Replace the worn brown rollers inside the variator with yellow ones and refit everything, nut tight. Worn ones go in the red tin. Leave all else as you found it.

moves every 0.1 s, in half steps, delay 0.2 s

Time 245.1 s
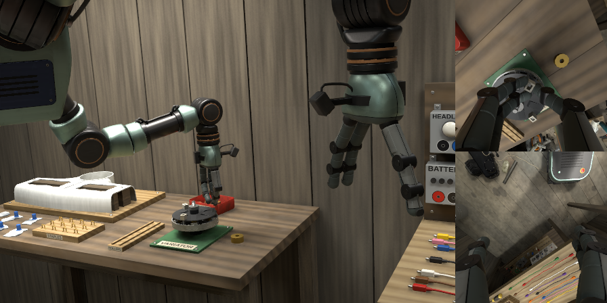C512 R544552416500600500461500592126t500425646i512574647m488574647e492445380 L483606599500600500539500408003t500511646i512488647m488494645e412557564

L497506501
hold
L498500499
hold
hold
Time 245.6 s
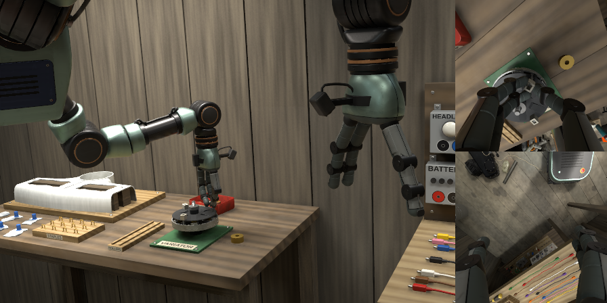C512 R544552416500600500461500592126t500425646i512574647m488574647e492445380 L483608600500600500541500409003t500511645i512488647m488493646e411557565

L498500499504496500500
L499500497507492498500
L500504496507490498500
L500508496507490498500
L499508497505494498500
L498506499
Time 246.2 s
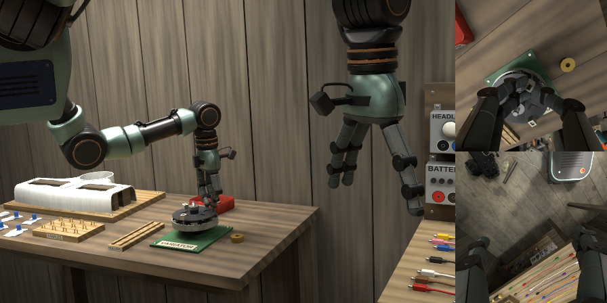C512 R544552416500600500461500592126t500425646i512574647m488574647e492445380 L483608600501600503545503411003t500511645i512488647m488493646e411558563

hold
hold
hold
L498502499
L498504499
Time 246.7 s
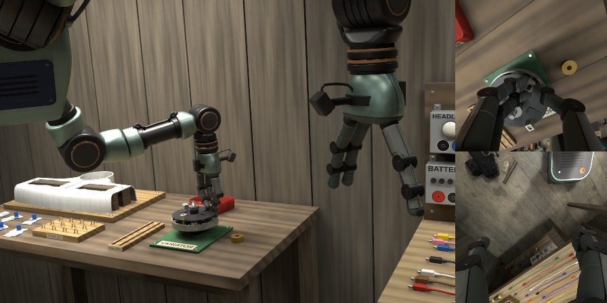C512 R544552416500600500461500592126t500425646i512574647m488574647e492445380 L483610600502600506548505412003t500511645i512488647m488493646e410559562

L497506501
L497504501
L497502501i500507498m500501499
hold
hold
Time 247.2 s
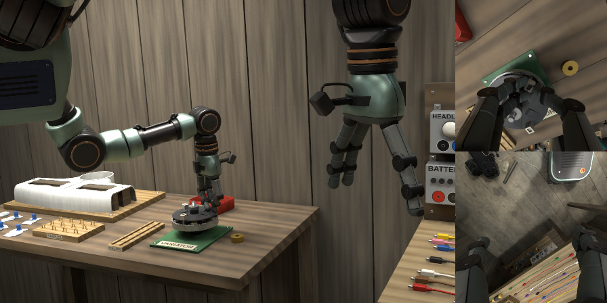C512 R544552416500600500461500592126t500425646i512574647m488574647e492445380 L483612600501600506548505412003t500511645i512488647m488493646e410559562

hold
L498498499500498500500t500498499i500503499
L498498499500496500500t500499500i500499500
L498498499500496500500t500501500i500498500m500498500
L497498501500496500500t500503500i500497500m500497500
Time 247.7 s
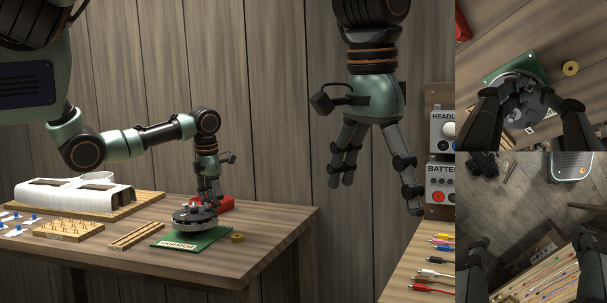C512 R544552416500600500461500592126t500425646i512574647m488574647e492445380 L483612600501600506549505413003t500511645i512488647m488494646e410559562

L497494501t500504500i500497500m500495500
L497490501500502500500t500506500i500495500m500491501
L500482500i500497500
L498476499i500499499
L501474496500492500500m500497500
